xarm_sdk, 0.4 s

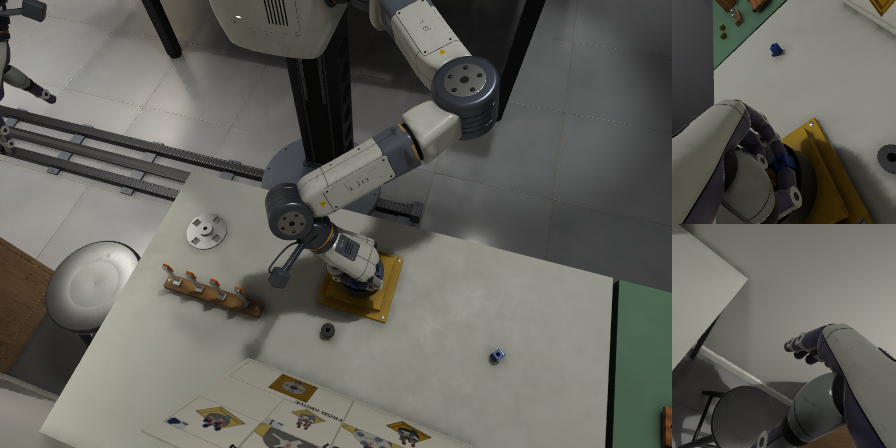R 540 -253 291, 0 0 -100, 100 0 0, 96, tips 15 -12 123, 21 106 124, 4 106 125, -13 107 122, -28 104 102. L 567 339 53, 0 4 -100, 0 -100 -4, 4, tips 18 -32 106, 18 -58 109, 7 -45 63, -10 -43 55, -22 -42 51. Camera 850 448 834, -44 -21 -87, -32 94 -7
right.set_servo_cartesian([540.3, -253.4, 290.6, -180.0, 0.0, 90.0])
right.set_gripper_position(850)
right.move_thumb(14.9, -12.0, 123.1)
right.move_index(21.1, 105.6, 124.2)
right.move_middle(3.9, 106.3, 125.3)
right.move_ring(-12.5, 106.7, 121.6)
right.move_little(-28.1, 104.4, 102.2)
left.set_servo_cartesian([566.8, 339.0, 53.4, -177.6, 0.2, 0.0])
left.set_gripper_position(35)
left.move_thumb(17.9, -32.4, 106.5)
left.move_index(18.2, -58.1, 108.6)
left.move_middle(6.7, -44.7, 63.1)
left.move_ring(-10.1, -43.2, 55.5)
left.move_little(-21.9, -42.0, 50.7)

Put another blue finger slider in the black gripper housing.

right.set_servo_cartesian([540.5, -253.2, 290.5, -180.0, 0.0, 90.0])
left.set_servo_cartesian([568.5, 350.1, 71.8, -177.7, 0.2, -1.9])
left.set_gripper_position(201)
left.move_thumb(16.9, -20.8, 106.9)
left.move_index(16.6, -71.7, 107.6)
left.move_middle(6.7, -43.5, 69.9)
left.move_ring(-10.1, -40.6, 59.7)
left.move_little(-21.5, -39.9, 54.3)
